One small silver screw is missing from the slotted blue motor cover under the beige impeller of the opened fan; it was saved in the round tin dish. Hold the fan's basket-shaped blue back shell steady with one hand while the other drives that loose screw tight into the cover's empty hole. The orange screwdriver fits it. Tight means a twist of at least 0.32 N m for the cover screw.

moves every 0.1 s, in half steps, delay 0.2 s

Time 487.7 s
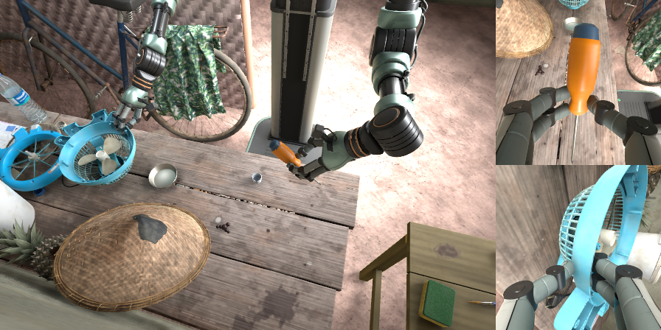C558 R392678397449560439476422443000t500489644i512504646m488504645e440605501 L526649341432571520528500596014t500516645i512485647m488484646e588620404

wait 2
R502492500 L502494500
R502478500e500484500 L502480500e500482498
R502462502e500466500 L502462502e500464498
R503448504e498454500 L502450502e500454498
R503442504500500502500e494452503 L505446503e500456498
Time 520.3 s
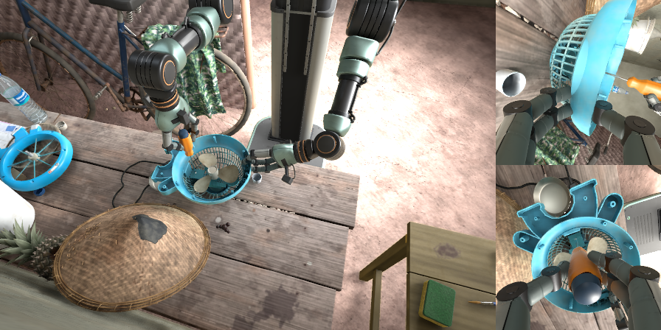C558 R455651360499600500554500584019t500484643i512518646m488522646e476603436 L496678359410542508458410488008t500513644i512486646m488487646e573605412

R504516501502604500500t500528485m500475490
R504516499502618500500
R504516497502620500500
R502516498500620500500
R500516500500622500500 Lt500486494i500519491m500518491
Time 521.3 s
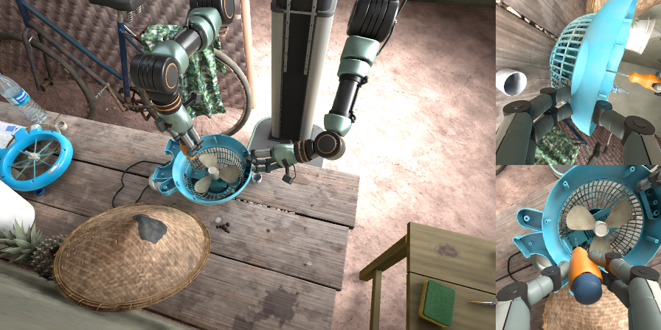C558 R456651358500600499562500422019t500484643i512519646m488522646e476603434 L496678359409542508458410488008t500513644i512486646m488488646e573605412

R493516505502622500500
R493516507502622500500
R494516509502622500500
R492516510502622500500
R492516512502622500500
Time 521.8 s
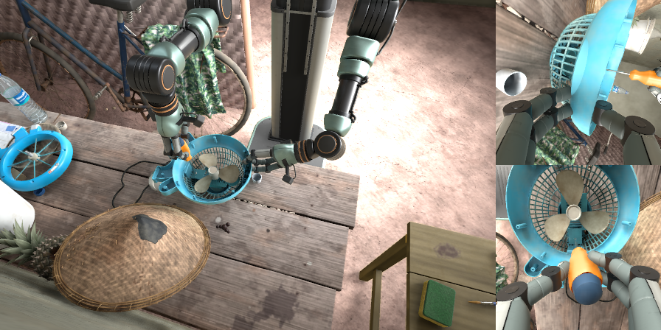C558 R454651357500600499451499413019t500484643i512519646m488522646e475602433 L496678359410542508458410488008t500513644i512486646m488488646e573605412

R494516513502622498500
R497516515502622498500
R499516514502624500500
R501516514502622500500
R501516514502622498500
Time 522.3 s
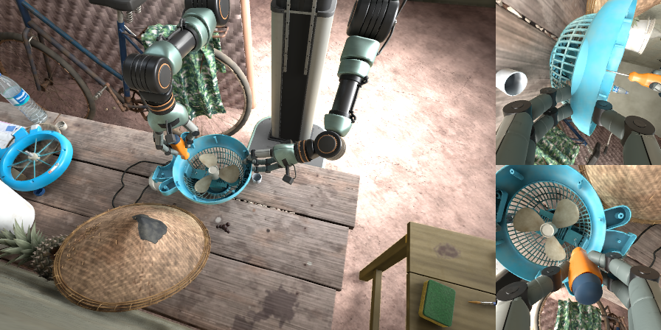C558 R452651358500600499400500501019t500485643i512519646m488522646e474603435 L496678359410542508457410488008t500513644i512486646m488488646e573605412

R502516514502620498500
R504516513502622500500
R506516511502624500500
R506516511502622498500
R506516509502612498500
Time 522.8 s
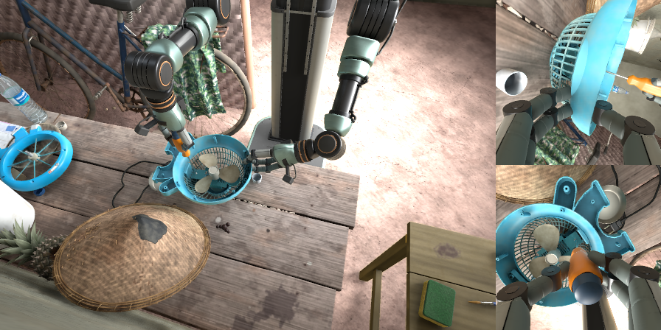C558 R453651360499600499445501584019t500485643i512519646m488522646e475603436 L496678359410542508457410488008t500513644i512486646m488488646e573605412

R503516508502574500500
R503516508
hold
R501516506
R499514504502500500500
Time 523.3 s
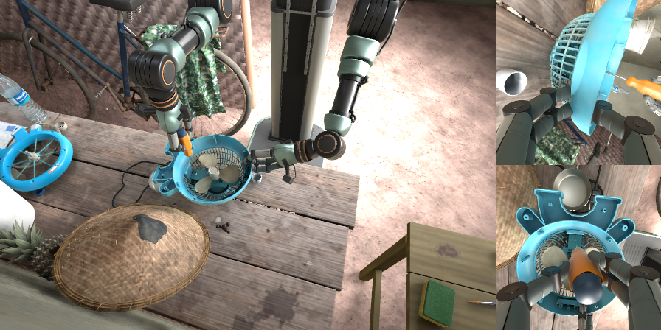C558 R454651360499600499505501600019t500485643i512519646m488522646e476604437 L496678359409542508458410488008t500513644i512486646m488488646e573605412

R498508502502480500500
R496502501502462500500
R496496501502462500500
R496492501502470500500
R498486500500472500500
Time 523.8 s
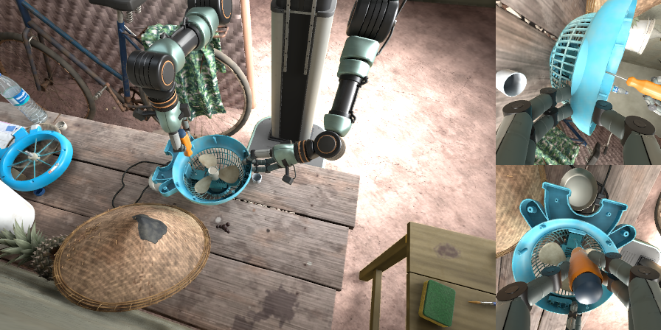C558 R453651360500600500485500599019t500484643i512519646m488522646e475603436 L496678359409542508458410488008t500513644i512486646m488488645e573605412

R500482500500466500500
R500482500500436500500
R498486498500404500500
R497490496500388500500
R499496496500384500500
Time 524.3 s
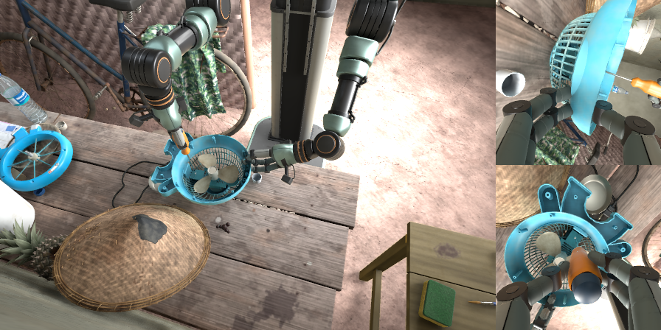C558 R452648359500600500432500573019t500484643i512519646m488522646e474603435 L495678359409542508458410488008t500513644i512486646m488488645e573605413

R501498496500382500500
R501498496500382498500
R503498495500386498500
R503498495500386500500
R506496497498386500500
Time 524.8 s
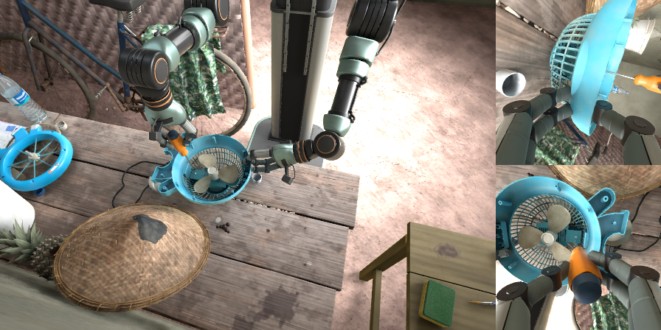C558 R452648358500600500401500486019t500484643i512519646m488522646e474602433 L495678359410542508458410488008t500513644i512486646m488488645e573605413

R506496499498386500500
R508498501500384500500
R508498501500386500500
R506498501500386500500
R507498503500384500500
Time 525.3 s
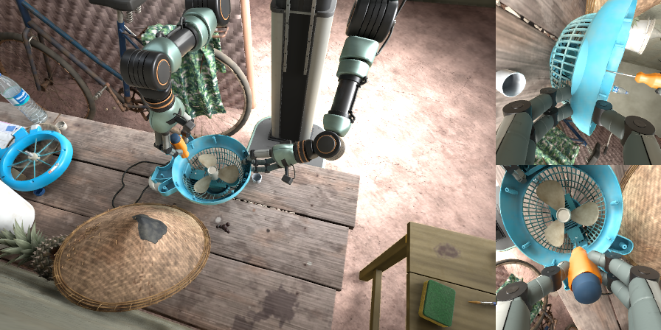C558 R454647357500600500461500408019t500484643i512519646m488522646e475602432 L495678359410542508458410488008t500513644i512486646m488488645e573605413

R507498505500386500500
R507498507500384500500
R505498507500386500500
R505496507500384500500
R504496509500384500500
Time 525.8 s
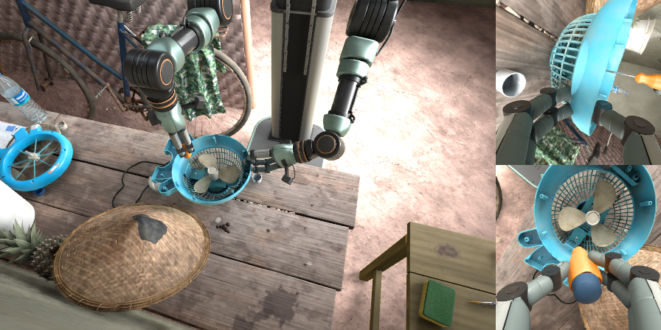C558 R455648357500600500569500427019t500484643i512519646m488522646e477602433 L495678359410542508458410488008t500513644i512486646m488488645e573605413

R502498510500384500500
R500498510500384500500
R499498508500384500500
R497498507500386500500
R497498507500386500500
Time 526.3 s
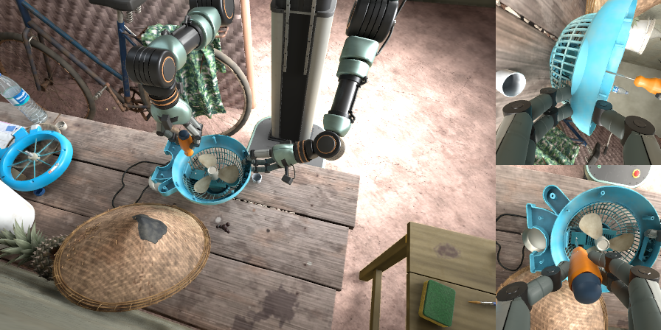C558 R455648359500600500597500524019t500484643i512519646m488522646e477603435 L495678359410542508458410488008t500513644i512486646m488488645e573605413

R495498507500386500500
R495496505500392500500
R499496504500432500500
R500498502500472500500
hold
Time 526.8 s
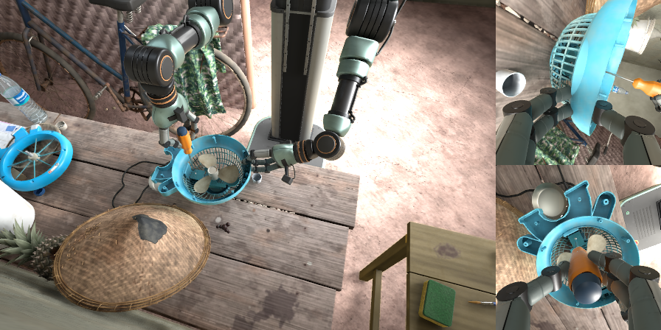C558 R454647360500600500551500586019t500484643i512519646m488522646e476603435 L495678359410542508458410488008t500513644i512486646m488488645e573605413

hold
R498500490506502499500
R497506482511500496500
R497506484509500496500
R499506496 Lt500487495
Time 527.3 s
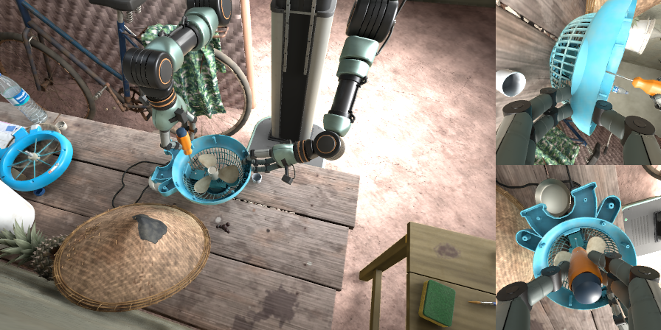C558 R454648358501600505548495587019t500484643i512519646m488522646e474602431 L496678359410542508458410488008t500513644i512486646m488488645e573605413

R502504502
R503504504
R503506504
R501510506
R501512506500506500500
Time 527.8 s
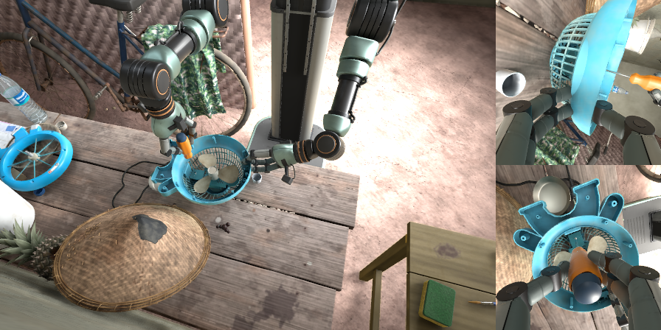C558 R454650357502600506548494587019t500484643i512519646m488522646e474601430 L495678359409542508458410488008t500513645i512487646m488488645e573605413

R501514506500514500500
R501518508500530500500
R499518508502550500500
R499518508502578500500
R497518507502604500500
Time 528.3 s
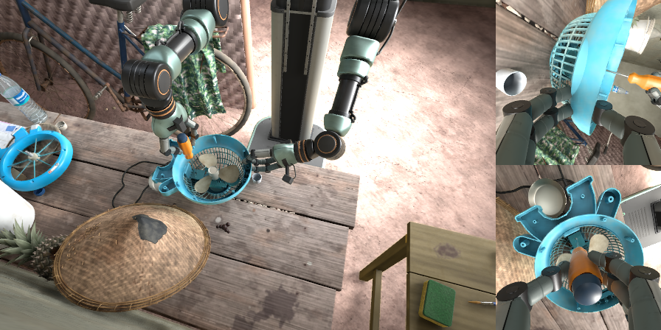C558 R454651358503600505571494571019t500484643i512519646m488522646e473601431 L496678360409542508458410488009t500513645i512486646m488488645e573605412

R499518508500616500500
R499518508500622500500
R500518510502620500500
R498520511502622500500
R499518508502620500500
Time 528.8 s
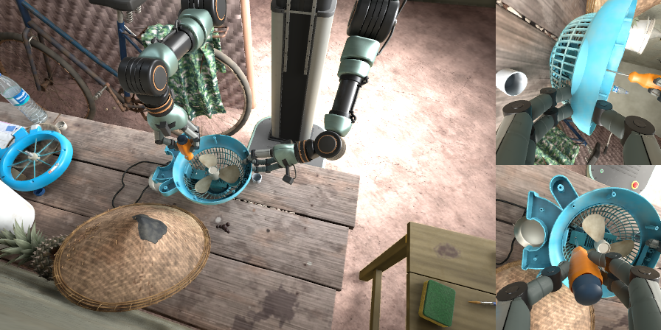C558 R454651358506600500599494486019t500485643i512519646m488522646e471602433 L496678359409542508458410488008t500513645i512486646m488488645e573605412

R501518508502622500500
R502520510502622498500
R502520510502620498500
R501518508502620500500
R503518508502620500500
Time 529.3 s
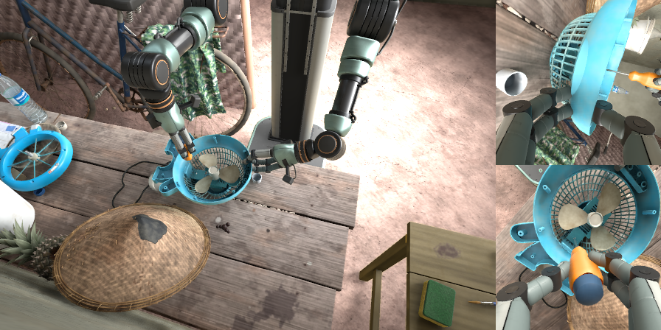C558 R454651358504600494535493407019t500485643i512519646m488522646e473604437 L496678359409542508458410488008t500513645i512486646m488488645e573605412

R503518508502622500500
R503518508502622500500
R503518506502622500500
R503518506502622500500
R503518506502622498500
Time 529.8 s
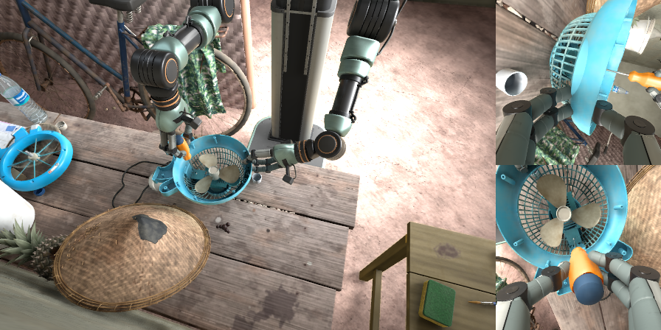C558 R454651358497600493436493423019t500485643i512519646m488523646e477604438 L496678359409542508458410488008t500513645i512486646m488488645e573605412

R501518506502624498500
R501518504502622500500
R501518504502620500500
R501518506502622500500
R501518506502620498500
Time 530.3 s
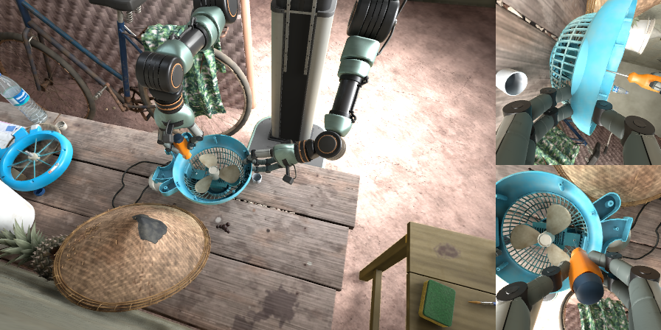C558 R454651358493600499405494529019t500485643i512519646m488523646e479603434 L496678359409542508458410488008t500513645i512486646m488488645e573605412

R501518504502622498500
R499520504502622500500
R499518506502622500500
R497518507500614500500
R497518507500576498500
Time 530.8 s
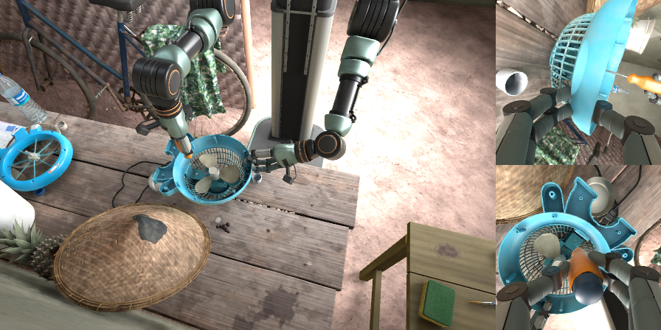C558 R454651357496600505469494595019t500485643i512519646m488523646e477601431 L496678359409542508458410488008t500513645i512486646m488488645e573605412

hold
R501518508502508500500
hold
hold
R501512504500480498500
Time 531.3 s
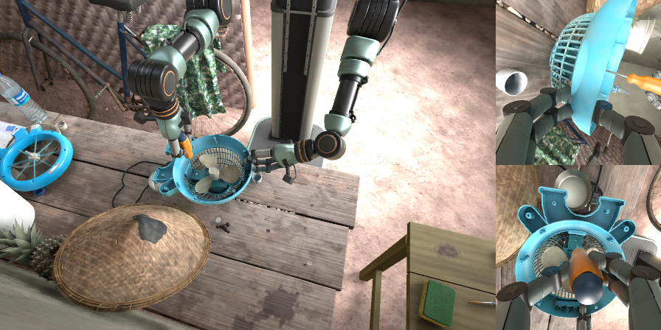C558 R454651357498600506502494600019t500485643i512519646m488523646e476601430 L496678359409542508458410488008t500513645i512486646m488488645e573605412

R498506502500460498500
R498500500500460500500
R500494500500470500500
R502488502500472500500
R503484504500464500500
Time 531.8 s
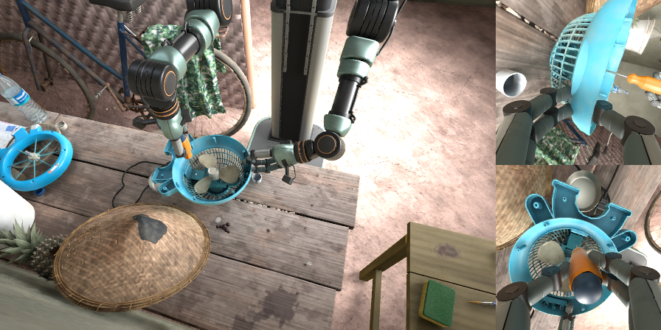C558 R454651357497600506474494596019t500484643i512519646m488522646e476601430 L495678359409542508458410488009t500513645i512487646m488488645e573605412

R503484504500436500500
R503486504500406500500
R503490504500390500500
R503496504500386500500
R501498504498386500500
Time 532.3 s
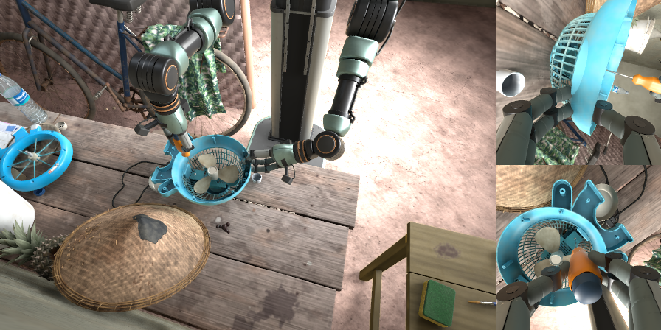C558 R454648357494600503422494562019t500484643i512519646m488522646e479602432 L495678359409542508458410488009t500513645i512487646m488488645e573605413

R501498506500386500500
R501498506500384500500
R501498504500384500500
R499498504500384500500
R499498504500386500500
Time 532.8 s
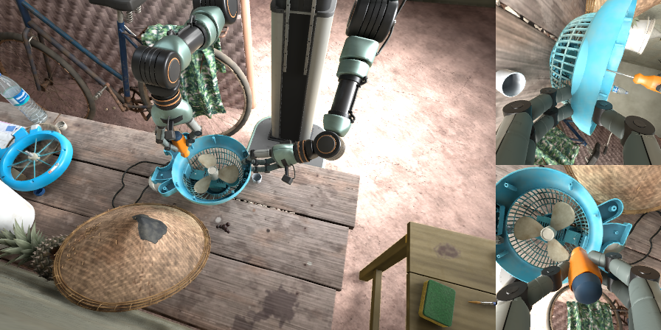C558 R454648358495600496407494464019t500484643i512519646m488522646e479603436 L495678359409542508458410488009t500513645i512487646m488488645e573605413

R498498502500386500500
R498496502500384500500
R500496502500386500500
R498498502500388500500
R498498502500386500500
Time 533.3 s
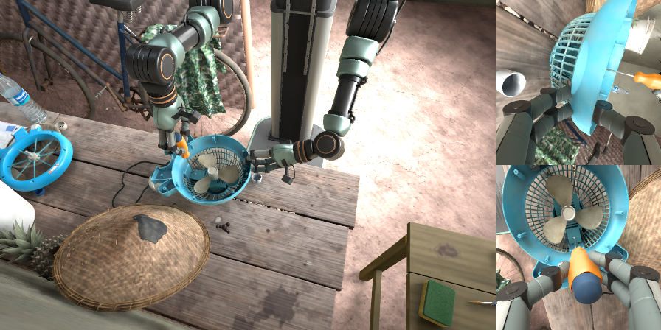C558 R454648358501600494494494400019t500484643i512519646m488522646e476604437 L495678359409542508458410488009t500513645i512487646m488488645e573605413

R500498500500386500500
R500498500500386500500
R500498500500386500500
R500496500500386500500
R500496502500384500500
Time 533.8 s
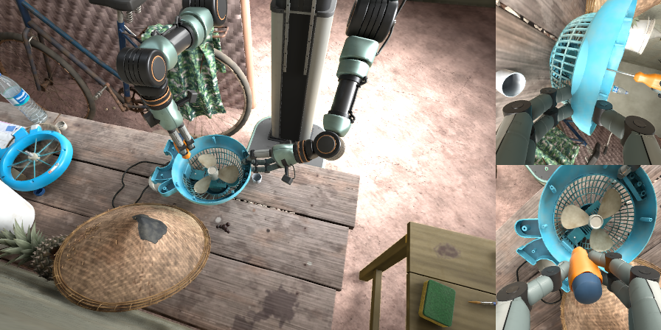C558 R453648357506600498583494445019t500484643i512519646m488522646e472603435 L495678359409542508458410488009t500513645i512487646m488488645e573605413

R502498502500386500500
R502498500500386500500
R502498500500386500500
R502496500500386500500
R502496502500384500500
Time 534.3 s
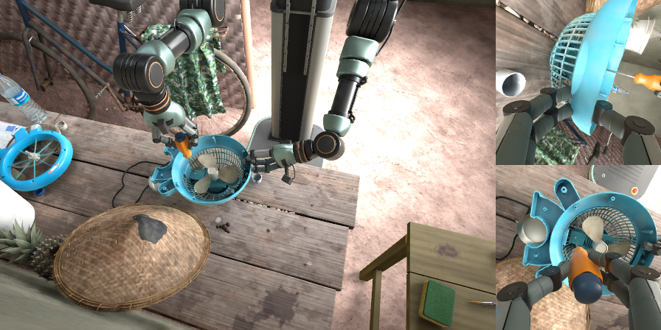C558 R453648357505600505590494543019t500484643i512519646m488522646e472601431 L495678359409542508458410488008t500513645i512487646m488488645e573605413

R502498502500392500500
R502498502500430500500
hold
R501498504500496500500
hold
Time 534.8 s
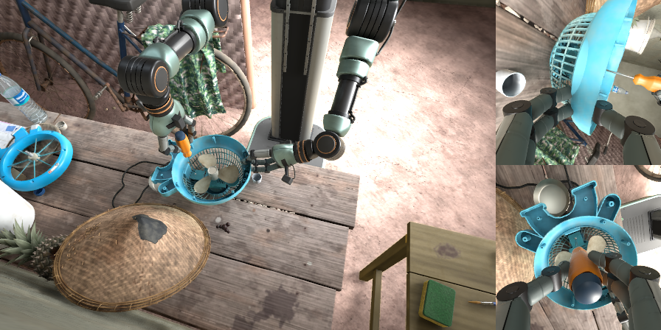C558 R454648357501600507549493587019t500484643i512519646m488522646e474601429 L495678359409542508458410488009t500513645i512487646m488488645e573605413

hold
R502500502
R502504502
R502506502
R502506502
R500504502
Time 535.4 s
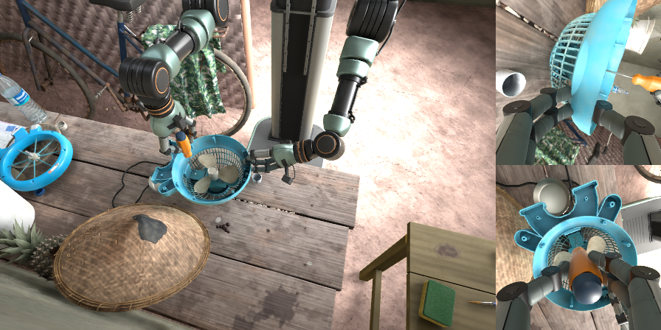C558 R454649357501600507549493587019t500484643i512519646m488522646e474601430 L495678359409542508458410488008t500513645i512487646m488488645e573605413

R501504504
R501506504
R503508504
R503512506500504502500
R503514508500512502500
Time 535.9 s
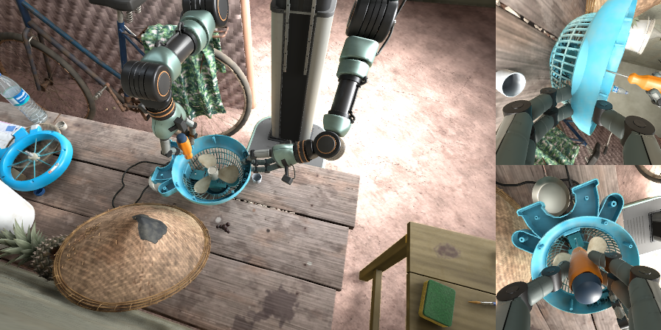C558 R454651357501600507549494587019t500485643i512519646m488522646e474601430 L495678359409542508458410488008t500513645i512487646m488488645e573605413

R501516508500530500500
R499518506500550498500
R497518507500580500500
R499518508502604500500
R499518508502616500500
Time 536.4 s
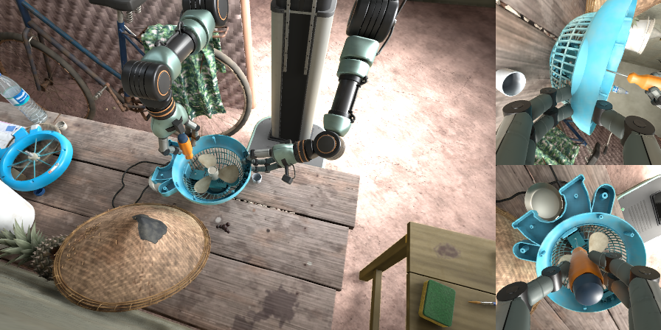C558 R454651357503600505577494564019t500485643i512519646m488522646e473601431 L496678360409542508458410488009t500513645i512487646m488488645e573605412

R499518508502620500500
R500518510502618500500
R502518510502622500500
R502518510502622500500 Lt500485494i500518492
R502518510500620500500
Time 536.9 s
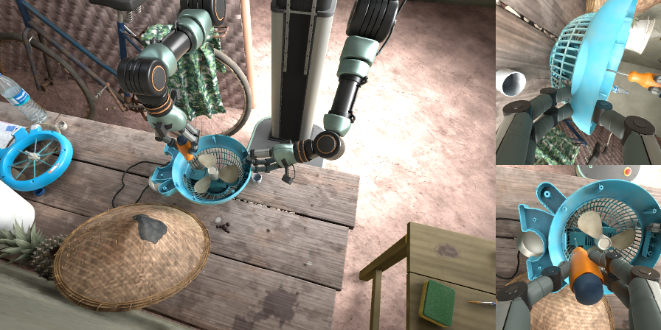C558 R454652358507600499590494456019t500485643i512519646m488522646e471603434 L496678359409542508458410488009t500513645i512487646m488488645e573605412

R504518509500622500500
R504518509502622500500
R503518508502622498500
R503518508502622498500
R505518507502622500500
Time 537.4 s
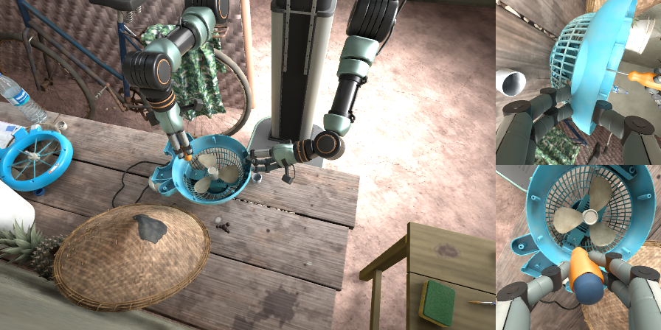C558 R454652358503600493515493401019t500485643i512519646m488523646e474604438 L496678359409542508458410488008t500513645i512486646m488488645e573605412

R505518505502620500500
R505518505502620498500
R503518506502620498500
R503518506502622498500
R503518506504622499500
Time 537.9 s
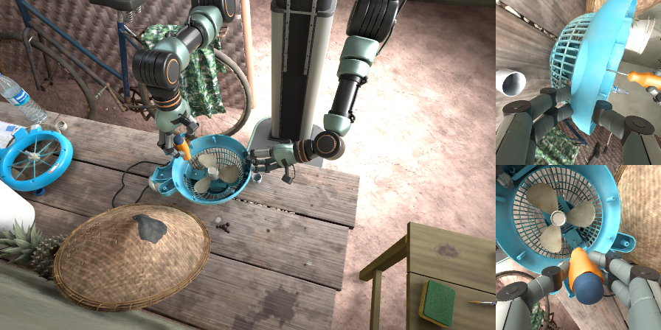C558 R454652358496600493421493439019t500485643i512519646m488523646e478604438 L496678359409542508458410488008t500513645i512486646m488488645e573605412

R503518506504622499500
R503518504502620498500
R503518504500620498500
R501518506502622498500
R501518506502620498500
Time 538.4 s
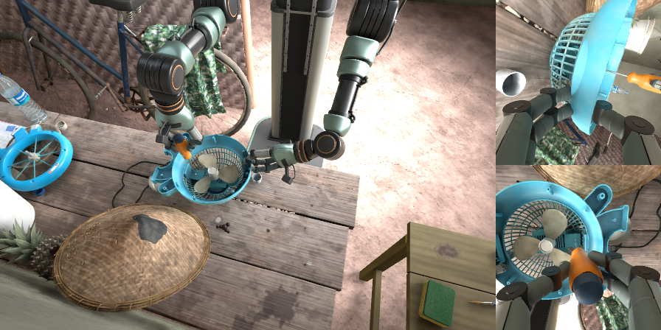C558 R454652357493600499409494540019t500485643i512519646m488523646e479602434 L496678359409542508458410488008t500513645i512486646m488488645e573605412

R501518506502620500500
R501518506502624500500
R501518504502614498500
R499518506500572498500
R499518508500532500500
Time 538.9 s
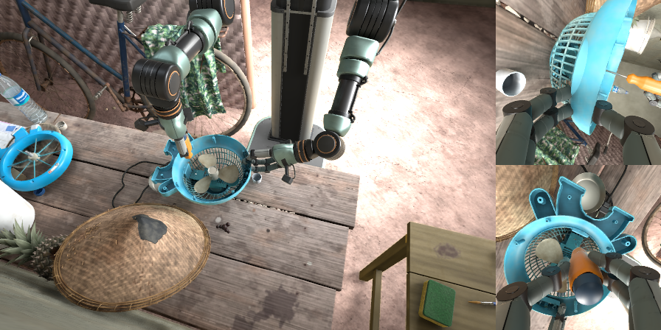C558 R454652357497600506495494600019t500485643i512519646m488522646e476601430 L496678359409542508458410488008t500513645i512486646m488488645e573605412

R501518508
hold
R503518506502498498500
R501512504502480498500
R500506502502462500500
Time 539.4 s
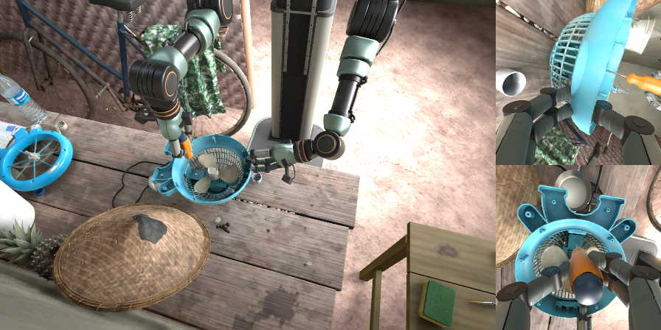C558 R454652357497600506499494600019t500485643i512519646m488522646e476601430 L496678359409542508458410488008t500513645i512486646m488488645e573605412

R500500502500462500500
R500494502500470500500
R500488502500472500500
R502484502500464500500
R503484504498436500500
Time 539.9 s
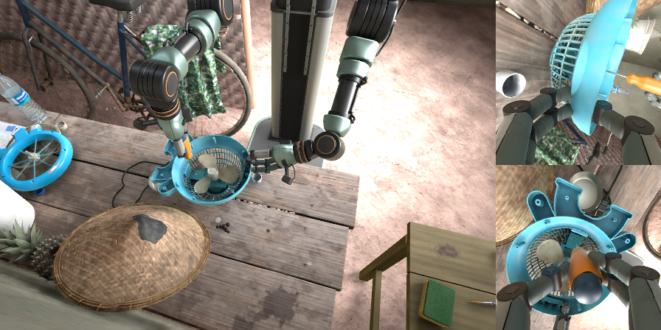C558 R454651357496600506471493595019t500485643i512519646m488522646e477601430 L495678359410542508458410488008t500513645i512487646m488488645e573605413

R503486504498406500500
R503490504500388500500
R503494504500388500500
R501498504500386500500
R501498504500384500500
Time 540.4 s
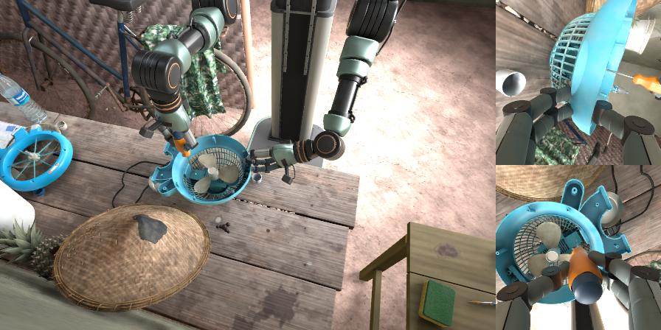C558 R454648357493600500411493545019t500485643i512519646m488522646e480602433 L495678359409542508458410488008t500513645i512487646m488488645e573605413

R501498504500386500500
R501498504500384500500
R499498504500384500500
R499498504500384500500
R499498504500386500500
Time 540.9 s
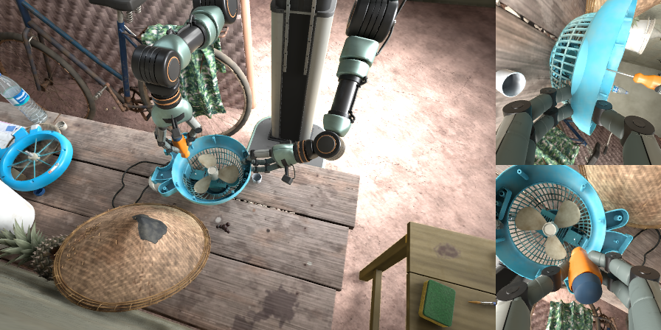C558 R454648358496600494416493445019t500485643i512519646m488522646e478603437 L495678359409542508458410488008t500513645i512487646m488488645e573605413

R498498502500386500500
R500498502500386500500
R498498502500384500500
R498496502500384500500
R500496500500386500500
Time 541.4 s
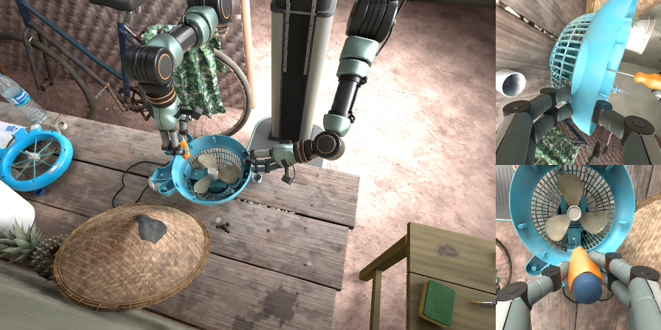C558 R454648358503600494515494401019t500485643i512519646m488522646e474604437 L495678359410542508458410488008t500513645i512487646m488488645e573605413

R500498500500386500500
R500498500500384500500
R500498500500384500500
R500498500500384500500
R502498502500386500500
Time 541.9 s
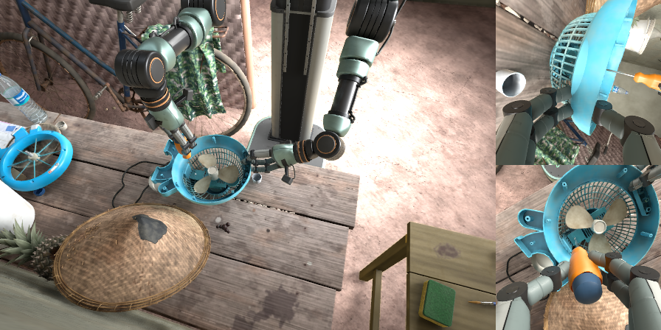C558 R453648357507600500593494463019t500485643i512519646m488522646e471602434 L495678359410542508458410488008t500513645i512487646m488488645e573605413

R502496502500386500500
R502496500500384500500
R502496500500384500500
R502498502500388500500
R504498501500392500500
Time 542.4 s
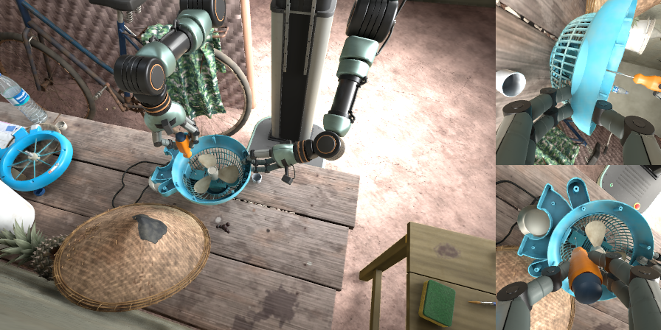C558 R454648357503600506580493560019t500485643i512519646m488522646e472601430 L495678359410542508458410488008t500513645i512487646m488488645e573605413

R502498502500430500500
R500498502500474500500
hold
hold
R502500502
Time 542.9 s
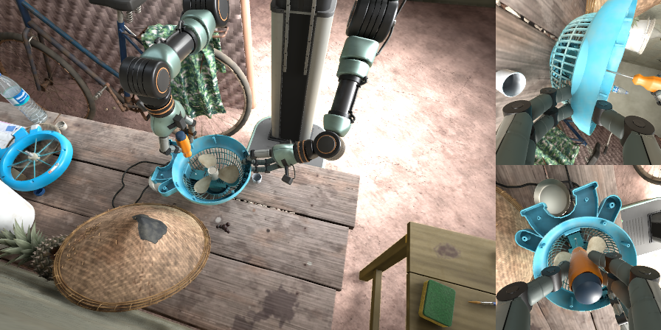C558 R454648357501600507548493587019t500485643i512519646m488522646e474601429 L495678359410542508458410488008t500513645i512487646m488488645e573605413

R502504502
R503506504
R503506504
R502504502
R500504502
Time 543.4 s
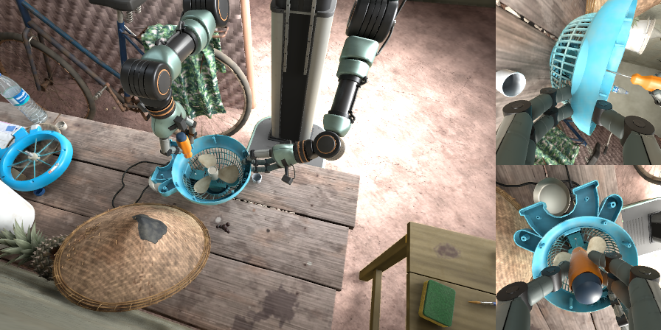C558 R454650357501600507548493587019t500485643i512519646m488522646e474601429 L495678359410542508458410488008t500513645i512487646m488488645e573605413

R501506504
R501508506
R503512506500506500500
R503514506500514500500
R501518508500530500500
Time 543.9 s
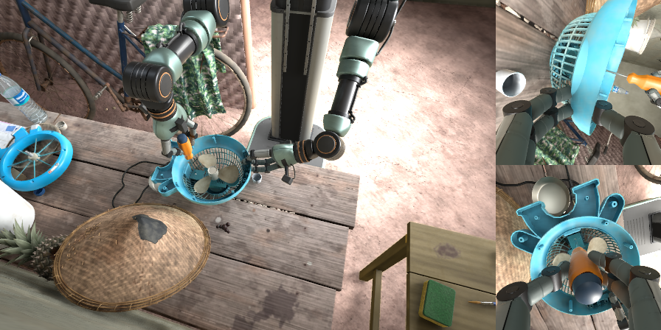C558 R454652357501600507549494587019t500485643i512519646m488522646e474601430 L496678359410542508458410488008t500513645i512486646m488488645e573605413

R499522508500550500500
R497522509500580500500
R497522509502604500500
R497522509502614500500
R497522509502618500500
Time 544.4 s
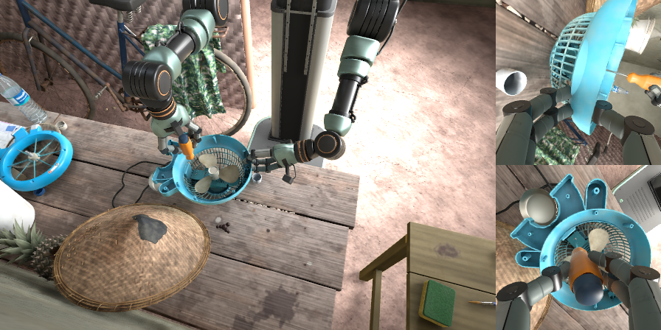C558 R454652357504600505588494547019t500485643i512519646m488523646e472601431 L496678360409542508458410488008t500513645i512486646m488488645e573605412

R498522511502620500500
R498522513502622500500
R500522512502620500500
R502522510502620500500
R502522510502622500500
